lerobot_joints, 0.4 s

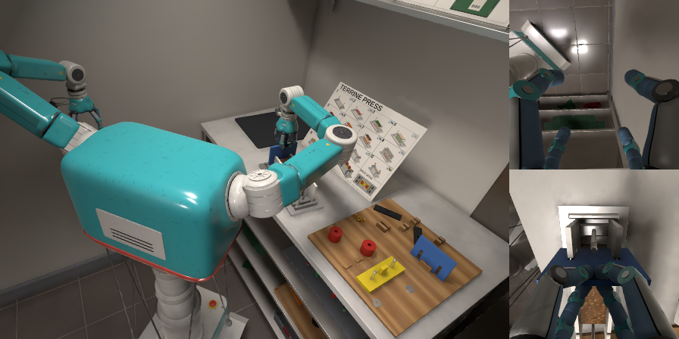R joints 84 48 -67 82 -88 94 -37, 532 -205 149, 1 1 -100, -3 -100 -1, 10, tips 0 -10 123, 10 0 123, 0 13 123, -13 0 123. L joints 40 135 -50 127 -59 68 103, 250 505 189, 0 0 -100, -7 100 0, 89, tips 0 51 123, 51 0 123, 0 -51 123, -51 0 123. Torso joints 436. Base. Camera -486 -428 831, 74 25 -62, 36 -93 6
{"right_j1.pos": 84.2, "right_j2.pos": 48.1, "right_j3.pos": -66.9, "right_j4.pos": 82.5, "right_j5.pos": -88.3, "right_j6.pos": 94.2, "right_j7.pos": -36.8, "right_grip.pos": 8, "right_thumb_x.pos": 0.0, "right_thumb_y.pos": -10.5, "right_thumb_z.pos": 122.7, "right_index_x.pos": 10.3, "right_index_y.pos": 0.0, "right_index_z.pos": 123.0, "right_middle_x.pos": 0.0, "right_middle_y.pos": 12.9, "right_middle_z.pos": 122.7, "right_ring_x.pos": -12.9, "right_ring_y.pos": 0.0, "right_ring_z.pos": 122.7, "left_j1.pos": 40.2, "left_j2.pos": 134.9, "left_j3.pos": -49.8, "left_j4.pos": 126.8, "left_j5.pos": -59.1, "left_j6.pos": 68.0, "left_j7.pos": 103.2, "left_grip.pos": 71, "left_thumb_x.pos": 0.0, "left_thumb_y.pos": 51.4, "left_thumb_z.pos": 123.0, "left_index_x.pos": 50.7, "left_index_y.pos": 0.0, "left_index_z.pos": 123.3, "left_middle_x.pos": 0.0, "left_middle_y.pos": -51.3, "left_middle_z.pos": 123.2, "left_ring_x.pos": -51.2, "left_ring_y.pos": 0.0, "left_ring_z.pos": 123.2, "t1.pos": 436.1, "forward.pos": 0.0, "left.pos": 0.0, "turn_left.pos": 0.0}

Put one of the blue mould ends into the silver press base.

{"right_j1.pos": 83.2, "right_j2.pos": 48.1, "right_j3.pos": -67.3, "right_j4.pos": 83.0, "right_j5.pos": -89.0, "right_j6.pos": 93.1, "right_j7.pos": -36.6, "right_grip.pos": 0, "right_thumb_x.pos": 0.0, "right_thumb_y.pos": -2.2, "right_thumb_z.pos": 118.0, "right_index_x.pos": -2.6, "right_index_y.pos": 0.0, "right_index_z.pos": 115.5, "right_middle_x.pos": -2.0, "right_middle_y.pos": 0.0, "right_middle_z.pos": 115.7, "right_ring_x.pos": 0.5, "right_ring_y.pos": 0.0, "right_ring_z.pos": 115.6, "left_j1.pos": 40.2, "left_j2.pos": 135.0, "left_j3.pos": -49.8, "left_j4.pos": 126.8, "left_j5.pos": -59.1, "left_j6.pos": 68.0, "left_j7.pos": 103.2, "left_grip.pos": 71, "left_thumb_x.pos": 0.0, "left_thumb_y.pos": 51.8, "left_thumb_z.pos": 122.9, "left_index_x.pos": 51.8, "left_index_y.pos": 0.0, "left_index_z.pos": 123.2, "left_middle_x.pos": 0.0, "left_middle_y.pos": -51.7, "left_middle_z.pos": 123.1, "left_ring_x.pos": -51.7, "left_ring_y.pos": 0.0, "left_ring_z.pos": 123.1, "t1.pos": 436.2, "forward.pos": -0.1, "left.pos": 0.0, "turn_left.pos": 0.0}
